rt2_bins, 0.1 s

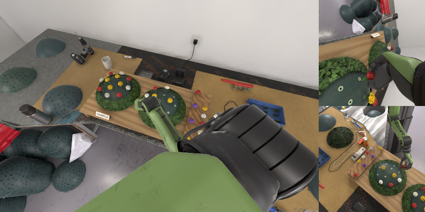R 490 -188 247, 30 -54 -79, 63 73 -26, 23, tips 14 28 124, 24 66 125, 6 67 125, -10 40 64. Head -33 60. Camera 107 -36 940, 42 -27 -87, -54 -84 0

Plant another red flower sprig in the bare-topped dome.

0 132 128 124 126 130 130 198 128 128 128 128 128 128 128 128 128 128 128 128 128 128
